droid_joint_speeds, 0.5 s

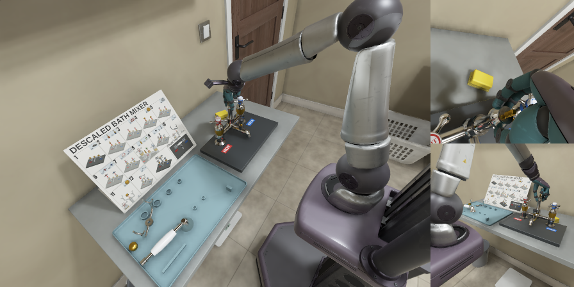R joints 19 22 16 99 -47 38 69, 586 -107 992, 0 0 -100, 75 -66 1, 21, tips 7 30 123, 25 65 125, 7 68 126, -10 42 56, -22 42 51. Torso joints 632. Base. Camera 121 470 1504, 50 -50 -71, -76 -64 -9

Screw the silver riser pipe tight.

[0.02, -0.01, 0.01, 0.01, 0.01, -0.04, -0.05, 0.61, 0.004, -0.032, 0.005, 0.001, 0.025, 0.003, 0.000, 0.016, 0.002, 0.001, -0.003, 0.013, -0.001, -0.002, 0.008, 0.000, 0.000, 0.000, 0.000]
